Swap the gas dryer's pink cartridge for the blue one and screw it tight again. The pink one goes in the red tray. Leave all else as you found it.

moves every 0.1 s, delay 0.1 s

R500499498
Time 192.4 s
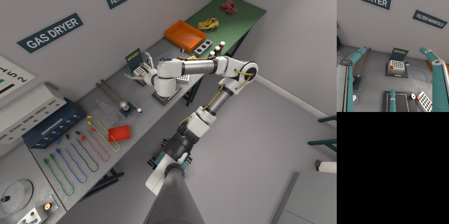C569 R456631370449548571585518549175t500404700i583548700m417548700e579602338

R500499498500499500500t500506500i495497500m505497500
R501500499499497501500t500512500i490494500m510494500
R502502500497494502500t500512500i490494500m510494500
R503504502494491503500t500511500i491495500m509495500
R503505503492488504500t500511500i490495500m510495500
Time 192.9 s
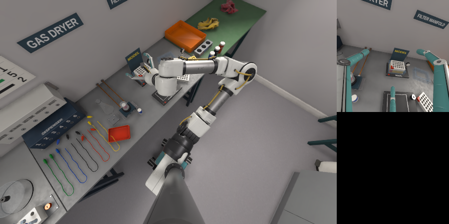C569 R456632370447548570584519551156t500416700i573542700m427542700e580606340

R502506503491486504500t500511500i491495500m509495500
R500507502491485504500t500505500i497498500m503498500
R497509501489484504500t500514501i482490501m518490501e451625556
R494511500487482503500t500502500i498499500m502499500e437622550
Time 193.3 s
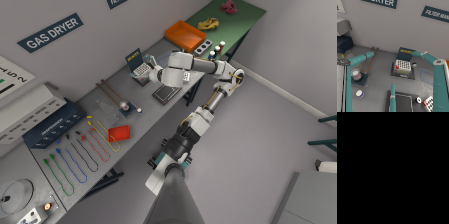C569 R457634371436551558576527559132t500429700i563537700m437537700e581630351

R491513499484483502500t500502500i498499500m502499500e441597535
R489515497482484501500t500496499i505503499m495503499
R485516493480488498500
R480517489479492496500e490502504
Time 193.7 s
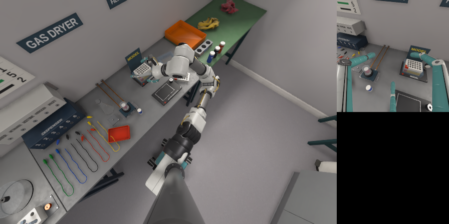C569 R454638370426556537563539567121t500433700i558534700m442534700e566660363

R477515488480498493500e488487507
R477512487483502492500e479487511
R477510487485505492500
R476509487487506492500
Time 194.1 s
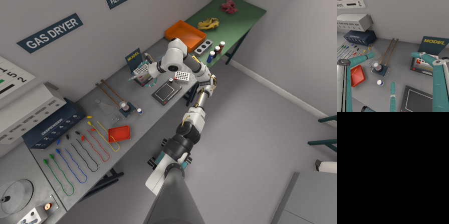C569 R448645366428566520562549561123t500432699i559534700m441534700e561659366

R476508486488508491500
R480506486491508491500
R484504488493508492500e467494509
R489502491e483492504
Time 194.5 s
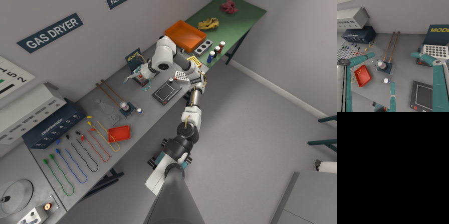C569 R442649362436575515571551548123t500432699i559534700m441534700e542659372

hold
hold
hold
hold
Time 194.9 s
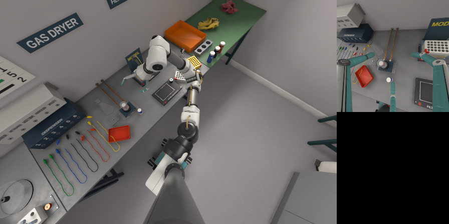C569 R440649361439578516575550544123t500432699i559534700m441534700e540657373

R500498498500500500500
Rt500501500
R498500497499500499500t500506500i495497500m505497500
R494502495499500497500t500512500i491494500m509494500e497498501
R487506492498500493500t500512500i490494500m510494500e484494503
R480511487497500489500t500512500i490494500m510494500e471489504
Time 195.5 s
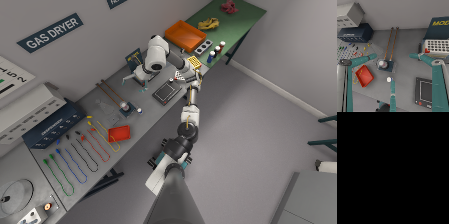C569 R439650360440579515575549544106t500442699i552530700m448530700e539657373

R471516482496500484500t500505500e456481504
R463520478496500480500t500521497i474485496m526485496e447476503
R458523475496500477500t500502500i497499500m503499500e440471500
R456525474495500475500e438467496
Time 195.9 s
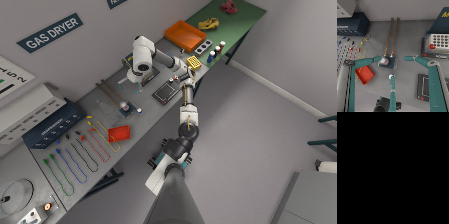C569 R431656355454588511582538542063t500460698i532518698m468518698e526652374

R455527473495500475500e438467492
R455527474495500475500e439467488
R457529475495500476500i501500500m499500500e442470485
R461532477495500478500e449474484
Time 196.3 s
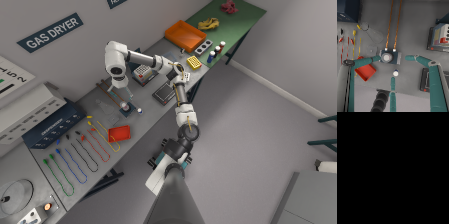C569 R418666347482598504590515541084t500451699i542524700m458524700e502639372

R468534481496501482500
R476534485497501487500e472485489
R484530491499500492500
R491524494499500496500e496491498
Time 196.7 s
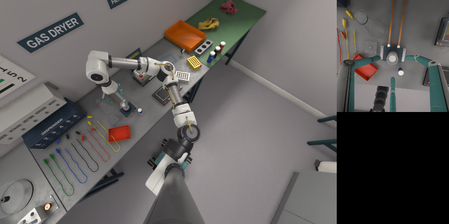C569 R412675342498600500592502540084t500451699i542524700m458524700e493635368

R497517496e501496500
hold
hold
hold
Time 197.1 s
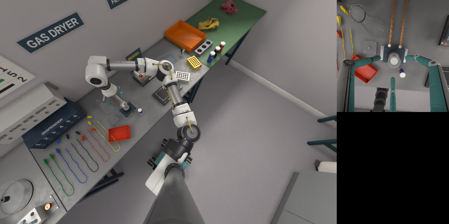C569 R410681342500600500592500540084t500451699i542524700m458524700e491633367

hold
hold
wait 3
R501498497
hold
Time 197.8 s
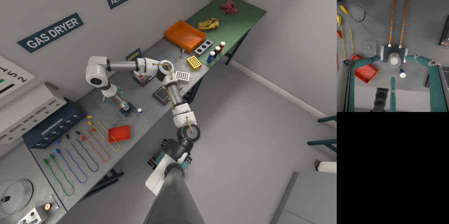C569 R410681342500600500592500540084t500451699i542524700m458524700e491633368

hold
R500498498
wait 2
R500499498501511500500t500501500i498499500m502499500
R500499498501524500500t500509499i489494499m511494499e506487499
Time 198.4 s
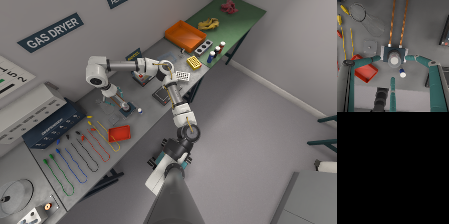C569 R410681341500600500592500540084t500451699i542524700m458524700e491633367

R500499498501542500500t500502500i498499500m502499500
R500498498500555500500t500500501
R501498498500564500500t500497500
R500499499500568500500
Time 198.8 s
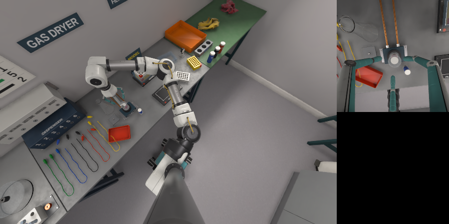C569 R410681341500600500600500500077t500454700i539522700m461522700e492629367

R500499499500570500500
R500499499500571500500e504495500
R501498498500572500500
R501498498501572500500
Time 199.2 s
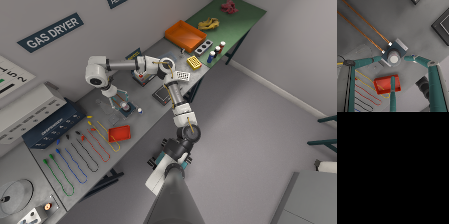C569 R410681341500600500575500434079t500454699i539523700m461523700e493627367

R501499498501571500500
R500499498501571500500
R500499499500571500500e503493499
R500499499500570500500
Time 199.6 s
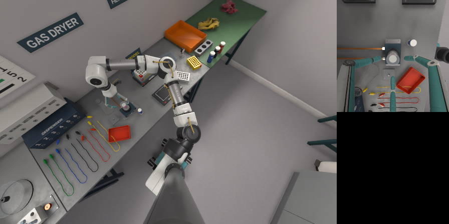C569 R410681341500600500520500402079t500454699i539523700m461523700e493626366

R500498499500562500500
R500500498500552500500
R500503499500536500500
R501508499500524500500
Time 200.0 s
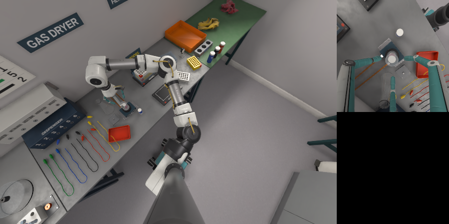C569 R410681341500600500455500411079t500454699i539523700m461523700e494623366

R502517500500517500500
R503526500500515500500
R503535501500518500500
R503541501500521500500
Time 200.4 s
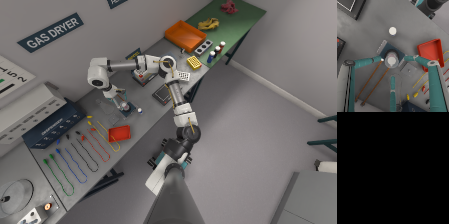C569 R410685342500600500435500424079t500454699i539523700m461523700e495625367

R502544501500522500500
R502543500500521500500
R501538499501519500500e502514504
R501531498500515500500e502511503
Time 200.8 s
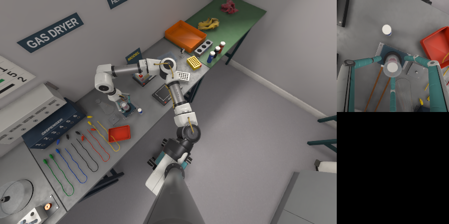C569 R411698342500600500420500439079t500454699i539523700m461523700e496630368

R501523498500510500500
R500515498500506501500
R500508499
hold
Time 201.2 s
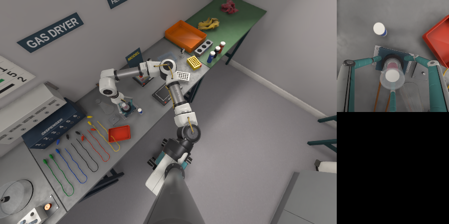C569 R411706342500600500413500451079t500454699i539523700m461523700e496633369

hold
hold
hold
R501501498t500503501i498498500m502498500
R502503498t500508501i493496500m507496500
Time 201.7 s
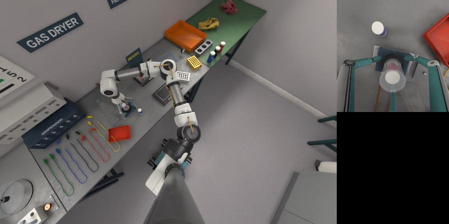C569 R411707342500600500412500452079t500454699i539523700m461523700e496633369

Rt500501500i499499500m501499500
R501503498t500507499i491495499m509495499
Rt500503500i498499500m502499500
R500500498500498499500t500505500i499500500m501500500
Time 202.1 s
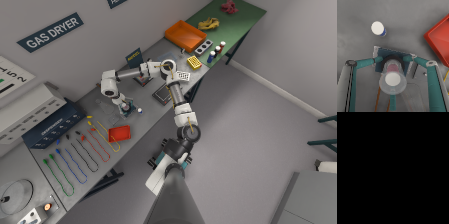C569 R412708342500600500412500452068t500459699i534520699m465520699e497633369

R500500498500489499500t500506499i491495498m509495498
R500500498500477500500t500515497i480488495m521488495
R500499498500460500500t500523494i471482491m531483491
R500499499500446500500
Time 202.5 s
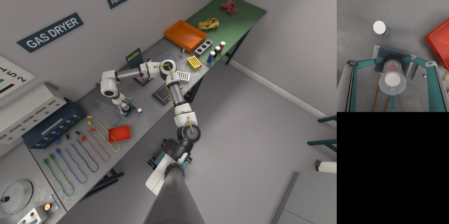C569 R412708342500600500417500445063t500462699i532519699m466518699e496634369

R500499498500437500500i473482492m530485492
R500499498500433500500m531485492e501504501
R500499498500431500500
R500499498500430500500
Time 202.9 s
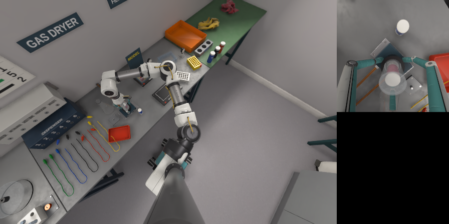C569 R411708342500600500461500408062t500463699i532519699m467518699e496635369

R500499498500430500500
R500499498500430500500
R501499498500430500500
R501499498500430500500e501504501
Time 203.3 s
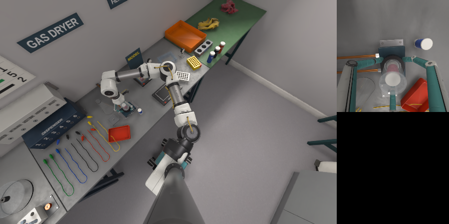C569 R411709342500600500531500405062t500462699i532518699m468518699e496637369

R500499498500430500500
R500499498500430500500
R500499498500430500500
R501499498500430500500
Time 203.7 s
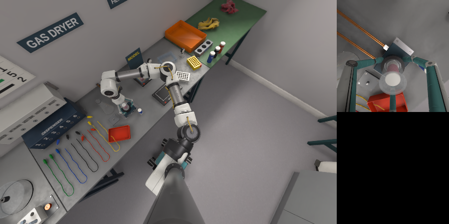C569 R411708342500600500590500457062t500462699i533518699m468519699e495638369

R501499498500430501500
R501499498500430501500e502503501
R501499498500430500500m528485492
R501499498500429500500
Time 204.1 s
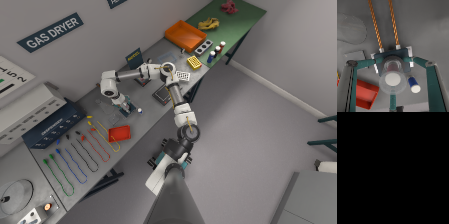C569 R411708342500600500598500518062t500462698i533518699m468519699e496639370

R500499498500429500500
R501499498500430500500
R501499498500430500500
R501499498500430500500e502503501
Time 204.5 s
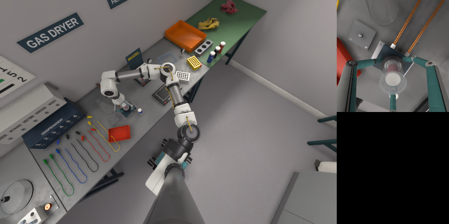C569 R411708342500600500561500579062t500463698i533519699m468519699e495640370

R501499498500430500500
R501499498499430500500
R501499498499430500500
R500499498500430500500
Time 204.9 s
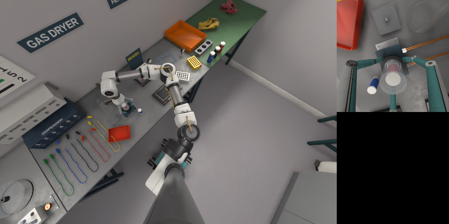C569 R411708342500600501494499600062t500463698i533519699m468519699e496641370

R500499498500430500500
R500499498500430500500e499503500
R500499498500430499500
R500499498500431499500
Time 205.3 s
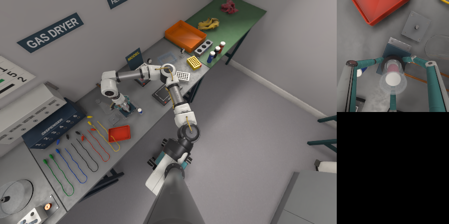C569 R411708342499600500430499571062t500463698i533519699m468519699e496642370

R500499498500438499500t500521496i471483492m529484492
R500499498500449500500
R500499498500466500500
hold
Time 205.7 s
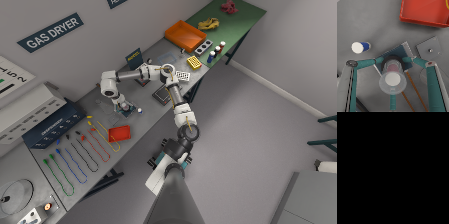C569 R411708342500600500401500513062t500463698i532519699m467519699e495643370

hold
hold
hold
hold
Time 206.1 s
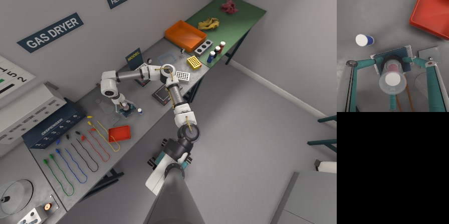C569 R411708342500600500400500497062t500463698i532519699m467519699e495643370

R501498498t500516497i479486495m523489495
Rt500505499i493495499m508496499
Rt500499500i501500500m499500500
R500499498500501500500t500499500i501501500m499500500
R500499499500511500500t500498500i501501500m499501500
R500499499500525500500t500498500i502501500m499501500e501497500
R500499499500543500500t500496500i503502500m497502500
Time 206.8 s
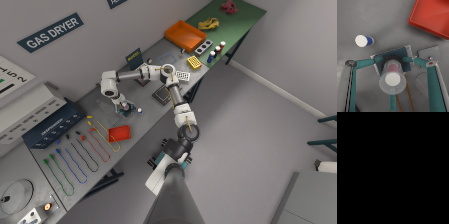C569 R411708342500600500400500501068t500460699i534521699m465520700e495643370

R500499499500558500500t500497500
R500499498500568500500i503501500
R500499498500572500500t500499501
R500499498500574500500e501497500
